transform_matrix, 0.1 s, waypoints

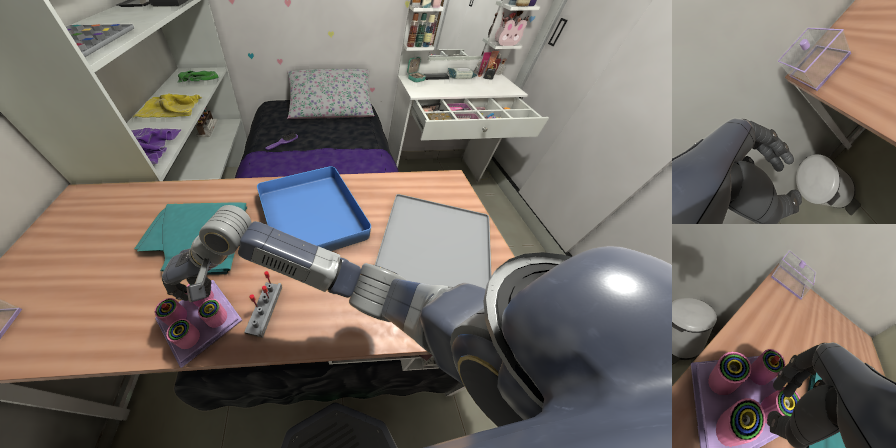R 488 129 116, 0 7 -100, 45 89 6, 23, tips 15 28 124, 24 66 125, 6 66 126, -10 41 66, -21 40 59. L 342 495 166, 0 0 -100, -61 -80 0, 29, tips 14 -25 124, 24 -69 125, 6 -69 125, -10 -40 66, -21 -39 60. Base. Head -26 49. Camera 103 -33 665, 59 -29 -75, -44 -90 0
right matrix: -0.894 0.448 0.002 0.488 0.447 0.892 0.070 0.129 0.029 0.063 -0.998 0.116; gripper: 0.023; thumb: 0.015 0.028 0.124; index: 0.024 0.066 0.125; middle: 0.006 0.066 0.126; ring: -0.010 0.041 0.066; little: -0.021 0.040 0.059
left matrix: 0.795 -0.606 0.000 0.342 -0.606 -0.795 -0.003 0.495 0.002 0.002 -1.000 0.166; gripper: 0.029; thumb: 0.014 -0.025 0.124; index: 0.024 -0.069 0.125; middle: 0.006 -0.069 0.125; ring: -0.010 -0.040 0.066; little: -0.021 -0.039 0.060
base: 0.000 0.000 0.000
head: -0.458 0.849

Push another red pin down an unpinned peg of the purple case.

right matrix: -0.882 0.472 -0.005 0.472 0.471 0.881 0.034 0.081 0.020 0.028 -0.999 0.115; gripper: 0.024; middle: 0.006 0.067 0.125; little: -0.022 0.040 0.059
left matrix: 0.803 -0.596 0.001 0.342 -0.596 -0.803 -0.005 0.495 0.004 0.004 -1.000 0.166; gripper: 0.030; thumb: 0.014 -0.024 0.124; little: -0.022 -0.040 0.059
